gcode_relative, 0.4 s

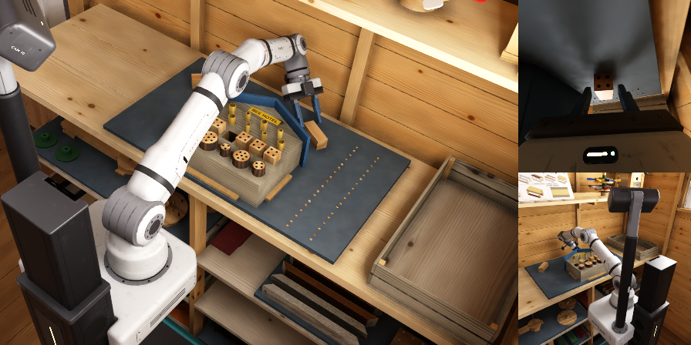R 691 -91 933, -35 -62 -71, 87 -49 0, 49. Base. Camera -523 -658 2049, 60 36 -71, 58 -81 9

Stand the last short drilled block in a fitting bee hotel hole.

G91 G1 X-0.3 Y0.6 Z-14.6 A0.0 B0.0 C0.0 S42.3
